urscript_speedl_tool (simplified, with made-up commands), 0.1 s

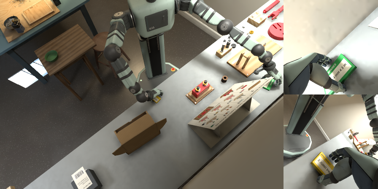R -80 1153 575, 3 100 1, 70 -2 71, 63, tips 13 1 105, 18 77 106, 3 77 105, -11 78 103. L 649 1154 628, 3 100 0, -78 3 62, 76, tips 13 5 104, 17 -83 105, 3 -83 105, -10 -83 102. Base. Camera 1170, -13 88 46, 99 15 0

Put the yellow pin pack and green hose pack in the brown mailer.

right: speedl(in_tool([0.003, -0.002, 0.021, 0.00, 0.00, 0.00]), a=5)
right: rq_move(57)
right: set_thumb([0.000, 0.000, 0.000])
right: set_index([0.000, 0.000, 0.000])
right: set_middle([0.000, 0.000, 0.000])
right: set_ring([0.000, 0.000, 0.000])
left: speedl(in_tool([-0.003, 0.007, 0.005, 0.00, 0.00, 0.00]), a=5)
left: rq_move(17)
left: set_thumb([0.000, 0.000, 0.000])
left: set_index([0.000, 0.000, 0.000])
left: set_middle([0.000, 0.000, 0.000])
left: set_ring([0.000, 0.000, 0.000])
set_base([0.000, 0.000, 0.00])
